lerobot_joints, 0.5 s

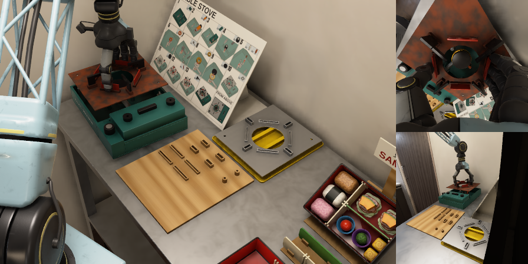R joints -28 47 6 84 -6 49 15, 717 401 146, 1 -1 -100, 93 36 0, 121, tips 0 -75 176, 30 69 178, 0 69 178, -30 69 178. Torso joints 589. Camera -116 -457 969, 61 41 -68, 56 -83 1
{"j1.pos": -27.9, "j2.pos": 46.6, "j3.pos": 5.6, "j4.pos": 84.4, "j5.pos": -6.0, "j6.pos": 49.3, "j7.pos": 14.5, "grip.pos": 79, "thumb_x.pos": 0.0, "thumb_y.pos": -74.7, "thumb_z.pos": 176.0, "index_x.pos": 30.3, "index_y.pos": 68.9, "index_z.pos": 177.8, "middle_x.pos": 0.0, "middle_y.pos": 69.2, "middle_z.pos": 178.2, "ring_x.pos": -30.3, "ring_y.pos": 68.8, "ring_z.pos": 178.4, "t1.pos": 589.4}

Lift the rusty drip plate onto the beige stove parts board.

{"j1.pos": -24.4, "j2.pos": 37.8, "j3.pos": 5.5, "j4.pos": 97.8, "j5.pos": -6.5, "j6.pos": 44.2, "j7.pos": 11.3, "grip.pos": 70, "thumb_x.pos": 0.0, "thumb_y.pos": -48.6, "thumb_z.pos": 177.1, "index_x.pos": 30.3, "index_y.pos": 53.9, "index_z.pos": 178.9, "middle_x.pos": 0.0, "middle_y.pos": 52.3, "middle_z.pos": 179.2, "ring_x.pos": -30.3, "ring_y.pos": 56.0, "ring_z.pos": 179.4, "t1.pos": 589.6}
